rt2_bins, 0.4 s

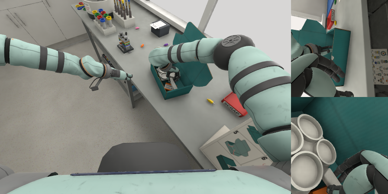R 530 -172 43, -23 -7 -97, 27 -96 1, 17, tips 13 24 104, 18 53 106, 2 53 105. L 497 99 103, 51 -10 -86, 8 99 -7, 29, tips 12 -19 105, 18 -60 105, 3 -60 105. Base. Head -1 55. Camera 104 -1 568, 51 -2 -86, -3 -100 0

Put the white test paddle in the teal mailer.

0 128 128 123 128 128 128 249 128 128 128 128 128 128 128 128 128 128 128 128 128 128 128 164 128 128 128 128 128 128 128 128 128 128 128 128 128 128
